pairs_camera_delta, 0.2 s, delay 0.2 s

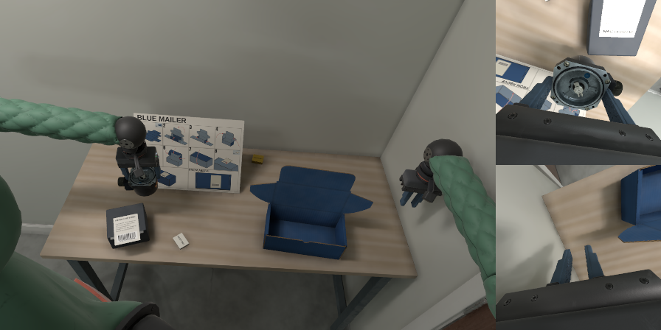R 494 114 1028, -6 66 75, -99 -13 3, 24. L -338 32 1081, -8 58 81, -99 2 -11, 86. Base. Camera 1882, 7 -66 -75

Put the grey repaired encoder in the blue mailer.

R: position x=+0 y=+0 z=+0 | L: position x=+106 y=+28 z=-18 rotation rx=-0.2 ry=+2.1 rz=+1.7 grip=-10 | base forward=+0 left=+0 turn_left=+0.0
